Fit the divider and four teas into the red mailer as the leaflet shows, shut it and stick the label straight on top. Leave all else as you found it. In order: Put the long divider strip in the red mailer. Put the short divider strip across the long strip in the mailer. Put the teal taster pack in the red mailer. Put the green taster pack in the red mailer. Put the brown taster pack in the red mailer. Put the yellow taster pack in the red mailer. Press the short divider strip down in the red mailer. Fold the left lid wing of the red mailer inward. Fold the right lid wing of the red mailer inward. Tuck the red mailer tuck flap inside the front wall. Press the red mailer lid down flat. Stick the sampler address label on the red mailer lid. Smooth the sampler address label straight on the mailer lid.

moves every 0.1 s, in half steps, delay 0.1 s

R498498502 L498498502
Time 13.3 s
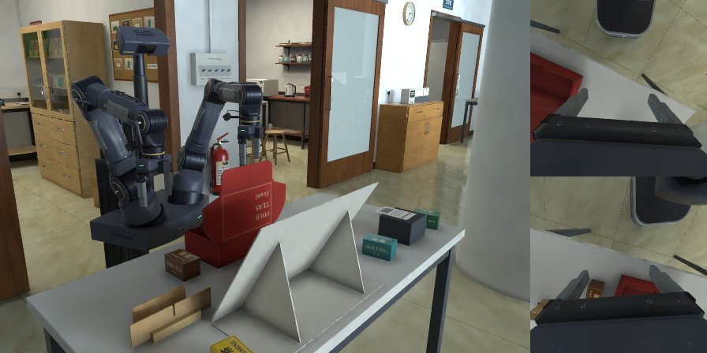C515 R422595536500600500537500593110e361520583 L489581608500600500537500593110e452523677

R498496502 L498496502
R500486502e500488500 L498488502e500488500
R500476502e500476500 L498476502e500476500
R498466502e500464500 L498464502e500464500
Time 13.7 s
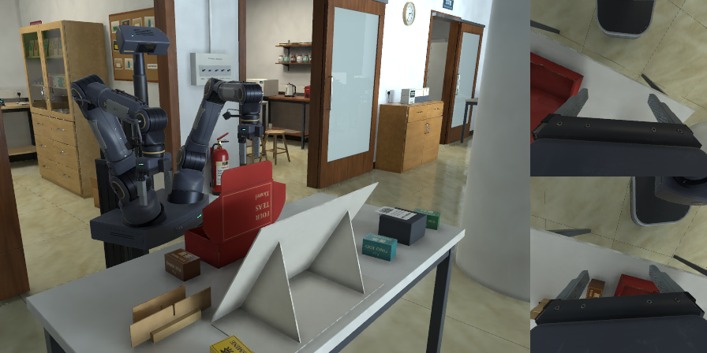C515 R422592536500600500537500593110e361517583 L489578607500600500537500593110e452521677

R498456502e500460500 L498456502e500460500
R498446502e498458500 L498448502e500458500
R498448502e498458500 L500450502e500458500
R498454502e500458500 L500454502e500458500
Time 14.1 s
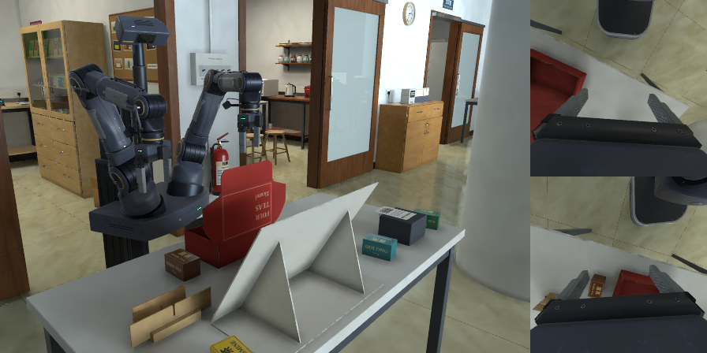C515 R422583536500600500537500593110e361511583 L489569607500600500537500593110e452514677

R500456502e502458500 L498456502e500458500
R498458502e500458500 L498456502e500458500
R498456502e500458500 L498456502e500458500
R498458502e500458500 L498458502e500458500
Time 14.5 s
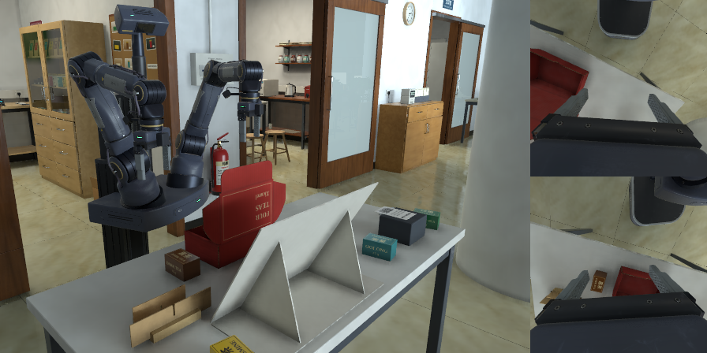C515 R422573536500600500537500593110e361499583 L489559607500600500537500593110e452503677

R499458504e500458500 L498460502e500458500
R498458502e500458500 L498458502e500458500
R498456502e500456500 L498456502e500458500
R498458502e502458500 L499458504e500458500
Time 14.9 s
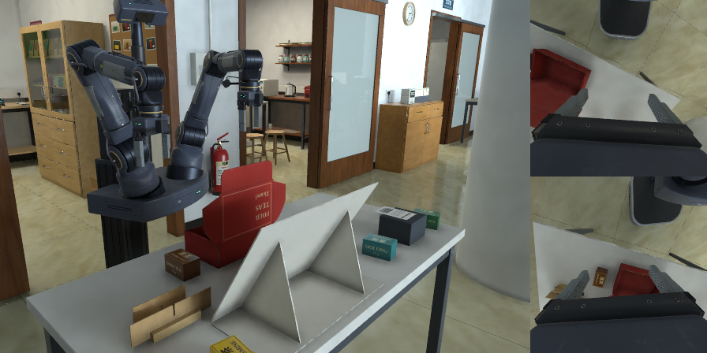C515 R422564536500600500537500593110e361490583 L489550607500600500537500593110e452494677

R498456502e500458500 L501456504e500460500
R498458502e500458500 L500458502e500458500
R498456502e500458500 L498458502e500458500
R498458502e500460500 L498458502e500460500
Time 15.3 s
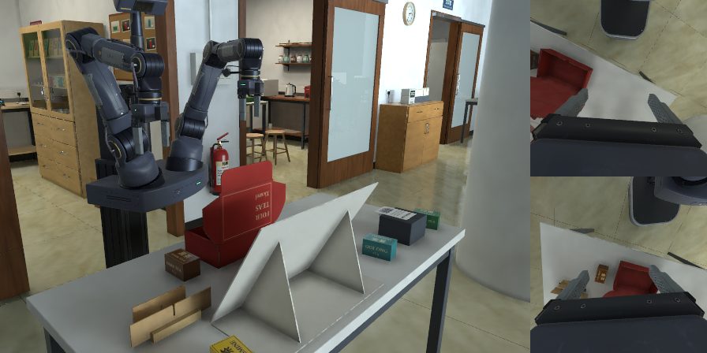C515 R422555536500600500537500593110e361481583 L489541607500600500537500593110e452485677

R501458504e500460500 L498456502e500460500
R501462504e502460500 L498462502e500460500
R498472502e502460498 L498472502e502460502
R498484502e502474498 L499484504e502474502
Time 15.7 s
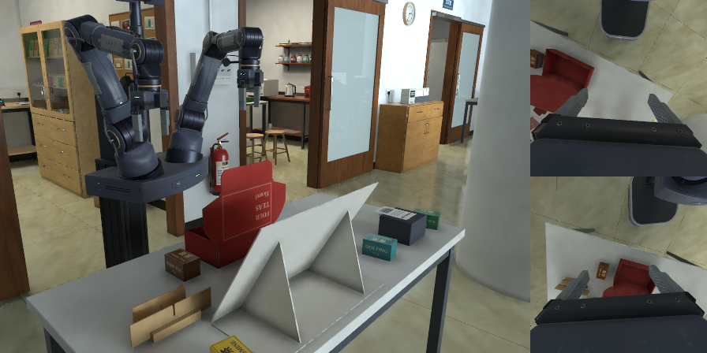C515 R422548536500600500537500593110e361474583 L489533607500600500537500593110e452478677

R498492502 L499494504
hold
hold
hold
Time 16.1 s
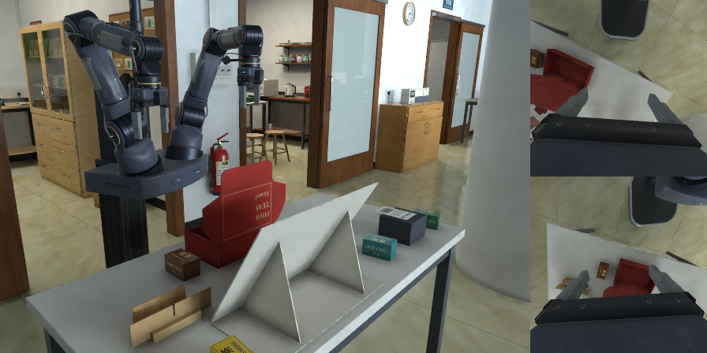C515 R422546536500600500537500593110e361471583 L489532607500600500537500593110e452475677

hold
B501501499
B507504495
B517508488
B527513481
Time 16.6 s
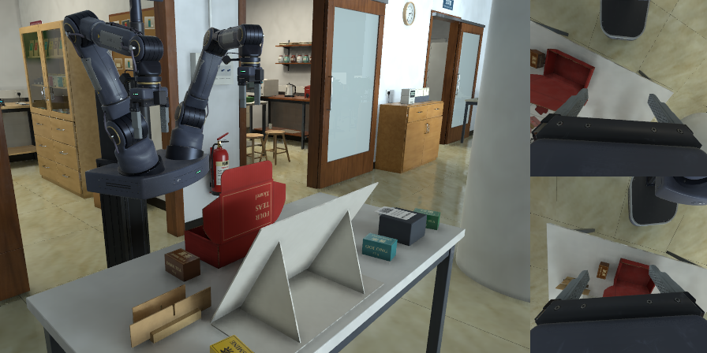C515 R422546536500600500538500592110e362471583 L490532607500600500538500592110e454475677

B536517476
B544521470
B550524465
B555526461
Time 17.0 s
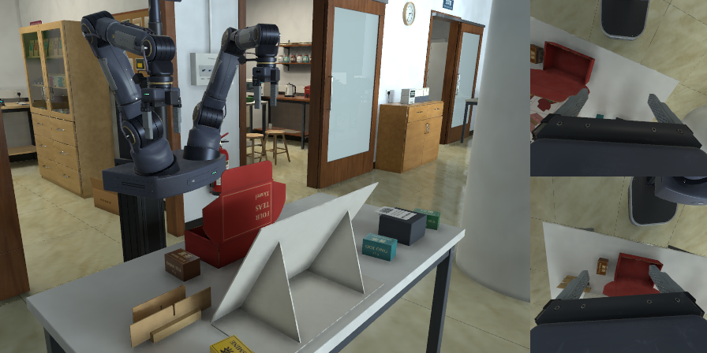C515 R433546535500600500547500589110e378471587 L507532598500600500547500588110e479475671

B559527459
B562528458
B561528458
B559527459
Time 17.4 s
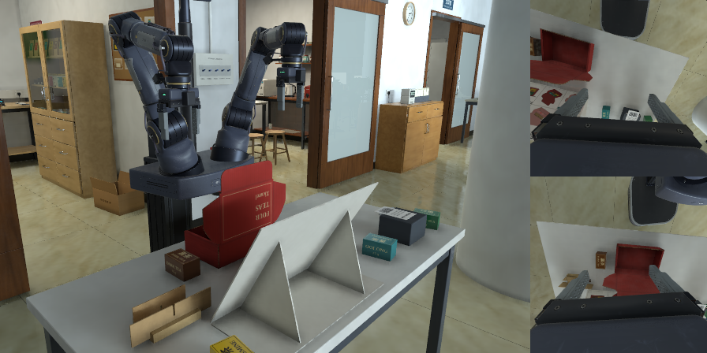C515 R445546531500600500556500583110e393471589 L526532586500600500556500583110e501475663

B555526462
B549524465
B543520470
B534516476
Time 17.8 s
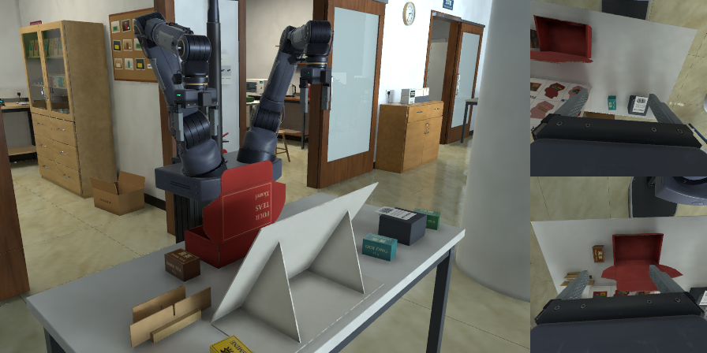C515 R457546526500600500565500576110e412471590 L543532572500600500565500576110e528475651

B526513482
B516508489
hold
hold
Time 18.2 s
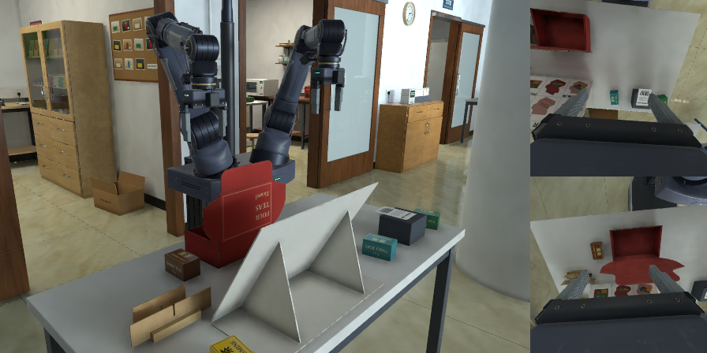C515 R461546524500600500568500573110e421471590 L550532566500600500568500573110e540475644

hold
hold
hold
hold
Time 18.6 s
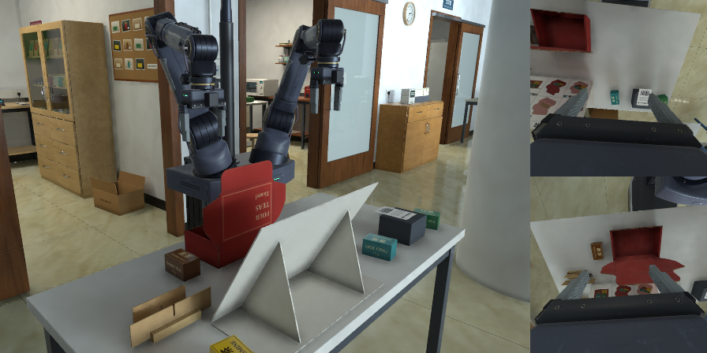C515 R461546524500600500568500573110e421471589 L549532566500600500568500573110e540475644

hold
R498500500500498500460
R497514482498488502460
R493532461496476503460
